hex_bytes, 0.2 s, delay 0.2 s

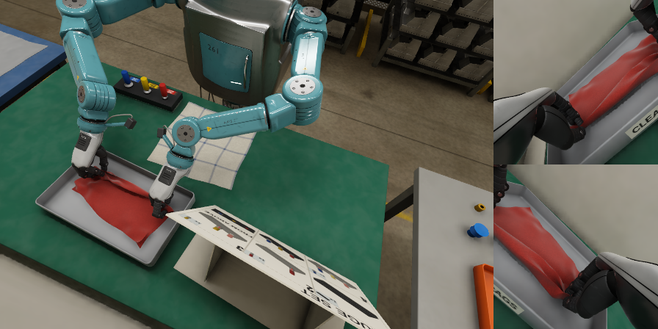R -360 662 374, -2 100 -3, -41 -4 -91, 1, tips 15 31 124, 21 45 124, 4 49 124. L -159 663 290, -4 99 -9, 41 10 90, 8, tips 16 -41 122, 20 -56 124, 5 -72 124. Base. Camera 686, 8 84 54, 100 -9 0

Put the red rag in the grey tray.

800800800800800800FFF800800800800800800800800800800800800800800800F37800800800800800800800800800800800800
